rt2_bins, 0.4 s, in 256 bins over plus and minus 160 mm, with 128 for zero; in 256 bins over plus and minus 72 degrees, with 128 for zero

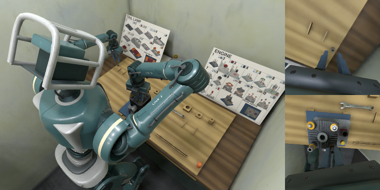R 314 -52 204, 0 1 -100, 30 -95 -1, 12. L 557 411 72, 0 0 -100, -26 97 0, 28. Base. Camera -92 -494 947, 45 46 -77, 66 -75 -7

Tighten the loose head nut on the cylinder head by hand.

0 129 128 129 128 129 40 255 128 128 128 128 128 128 191 128 128 128
